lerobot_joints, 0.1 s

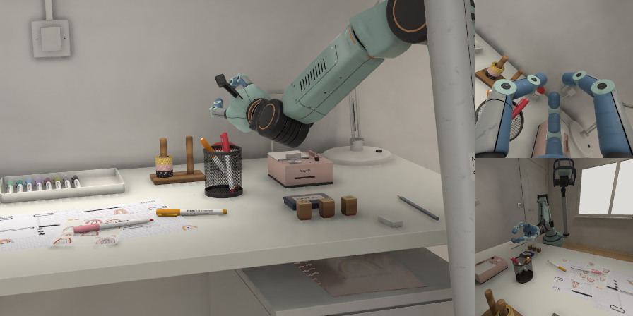R joints -29 28 91 26 -50 48, 727 295 202, 99 14 6, 12 -95 28, 26, tips 0 -20 147, 19 11 147, -18 11 147. Torso joints 27. Camera -855 698 423, 95 -25 -21, -26 -97 -2
{"j1.pos": -29.1, "j2.pos": 28.2, "j3.pos": 90.7, "j4.pos": 25.8, "j5.pos": -50.3, "j6.pos": 48.0, "grip.pos": 18, "thumb_x.pos": 0.0, "thumb_y.pos": -19.8, "thumb_z.pos": 147.0, "index_x.pos": 18.8, "index_y.pos": 11.0, "index_z.pos": 146.7, "middle_x.pos": -17.8, "middle_y.pos": 10.8, "middle_z.pos": 147.0, "t1.pos": 26.6}

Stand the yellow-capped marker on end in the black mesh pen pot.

{"j1.pos": -29.4, "j2.pos": 22.6, "j3.pos": 91.9, "j4.pos": 23.4, "j5.pos": -38.4, "j6.pos": 45.6, "grip.pos": 17, "thumb_x.pos": 0.0, "thumb_y.pos": -20.4, "thumb_z.pos": 147.0, "index_x.pos": 16.9, "index_y.pos": 10.2, "index_z.pos": 146.6, "middle_x.pos": -17.9, "middle_y.pos": 10.7, "middle_z.pos": 147.1, "t1.pos": 26.6}
